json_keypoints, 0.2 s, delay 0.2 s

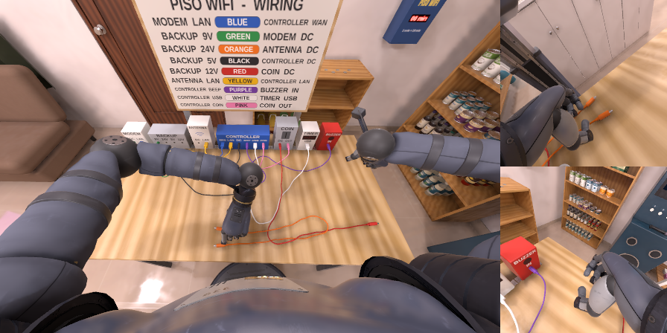R 449 -421 157, 34 4 -94, 10 -99 0, 12, tips 17 28 106, 18 66 108, 7 43 74, -10 40 66, -22 39 60. L 286 47 45, 5 17 -98, 95 -33 0, 11, tips 17 -28 106, 17 -65 107, 6 -44 74, -10 -40 66, -21 -39 60. Base. Head -6 54. Camera 123 -8 622, 58 -6 -81, -11 -99 0
{"right": {"points": [408.4, -425.1, 269.9, 447.8, -404.7, 157.3, 451.1, -436.5, 157.2], "thumb": [17.1, 28.0, 106.3], "index": [17.8, 66.4, 107.7], "middle": [6.6, 43.4, 74.3], "ring": [-10.3, 40.3, 66.2], "little": [-21.6, 38.6, 59.8]}, "left": {"points": [279.5, 26.2, 163.5, 300.5, 41.5, 45.4, 271.2, 51.6, 45.5], "thumb": [17.3, -28.5, 106.3], "index": [17.4, -65.5, 107.4], "middle": [6.4, -43.5, 74.5], "ring": [-9.7, -39.9, 66.0], "little": [-21.3, -39.1, 59.7]}, "base": [0.0, 0.0, 0.000], "head": [-0.107, 0.948]}

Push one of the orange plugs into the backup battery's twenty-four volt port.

{"right": {"points": [408.4, -424.9, 269.7, 447.8, -404.3, 157.1, 451.1, -436.5, 157.0], "thumb": [16.4, 27.8, 106.6], "index": [17.3, 67.2, 107.2], "middle": [6.6, 43.4, 74.4], "ring": [-10.3, 40.4, 66.2], "little": [-21.3, 38.6, 59.9]}, "left": {"points": [280.7, 29.2, 160.0, 302.0, 43.2, 41.7, 272.3, 53.3, 41.7], "thumb": [17.0, -27.9, 106.3], "index": [17.1, -65.6, 107.4], "middle": [5.9, -43.5, 74.4], "ring": [-9.8, -40.0, 65.9], "little": [-21.5, -38.5, 59.8]}, "head": [-0.110, 0.948]}
